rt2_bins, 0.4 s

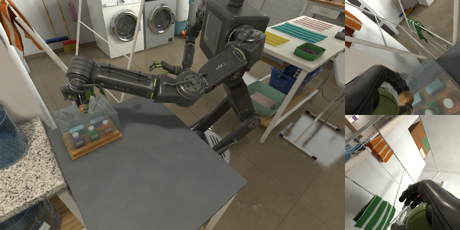R 336 -259 819, 91 -1 -42, 42 -1 91, 45, tips 15 17 125, 21 77 125, 4 77 125, -12 77 122, -28 79 110. L 657 252 1018, 12 6 -99, -45 89 0, 22, tips 15 -25 124, 24 -62 125, 7 -62 125, -10 -43 56, -22 -42 51. Base. Camera 471 817 1495, -19 -69 -70, -98 20 6

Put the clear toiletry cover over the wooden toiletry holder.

0 128 128 128 128 128 128 136 128 128 128 128 128 128 128 128 128 128 128 128 128 128 128 128 128 116 128 128 128 236 128 128 128 128 128 128 128 128 128 128 128 128 128 128 128 128 128 128
